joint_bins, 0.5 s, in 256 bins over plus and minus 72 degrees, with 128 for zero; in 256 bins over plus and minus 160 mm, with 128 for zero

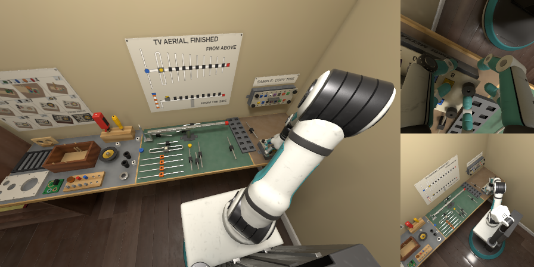R joints 52 19 120 0 40 -112, 337 -350 69, 0 0 -100, 49 87 0, 65, tips 0 -40 147, 38 -12 147, 24 33 147, -24 33 147, -37 -12 146. Torso joints 665. Base. Camera 16 168 758, 63 -15 -77, -23 -97 0

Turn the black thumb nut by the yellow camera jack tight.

136 129 126 128 128 120 105 128 128 128 128 128 128 128 128 128 128 128 128 128 128 128 128 128 128 128
